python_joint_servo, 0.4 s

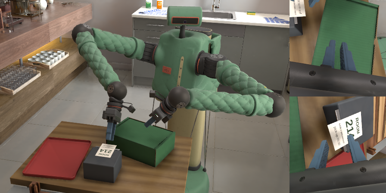R joints 114 16 -118 88 -96 49 -32, 942 85 114, 54 18 -82, 78 27 57, 40. L joints 88 52 -76 94 -61 75 -49, 831 213 171, 0 -64 -76, -100 1 -1, 12. Torso joints 585. Base. Camera 1974 843 884, -79 -45 -41, -51 86 3
right.servo_j([1.996, 0.283, -2.060, 1.529, -1.672, 0.854, -0.552])
right.gripper.move(0.040)
left.servo_j([1.544, 0.904, -1.328, 1.647, -1.065, 1.307, -0.861])
left.gripper.move(0.012)
torso.move(0.585)
base.move(0.000, 0.000, 0.000)

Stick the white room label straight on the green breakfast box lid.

right.servo_j([1.966, 0.273, -2.081, 1.523, -1.792, 0.790, -0.465])
left.servo_j([1.544, 0.903, -1.328, 1.646, -1.065, 1.307, -0.862])
